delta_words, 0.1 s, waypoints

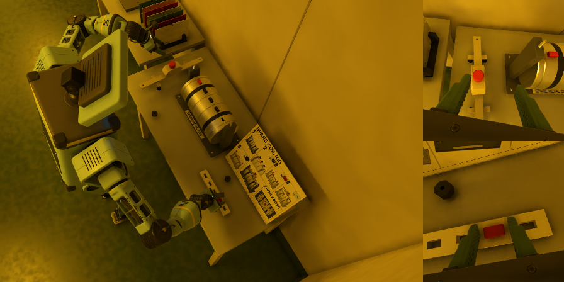R 212 1790 536, 56 77 31, 49 0 -87, 42. L -118 1497 1242, 61 77 21, 32 0 -95, 65. Base. Camera 1826, 8 90 43, 100 -9 0

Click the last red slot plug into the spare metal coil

R right 1 tipright 1 close 42 L near 1 B500500500
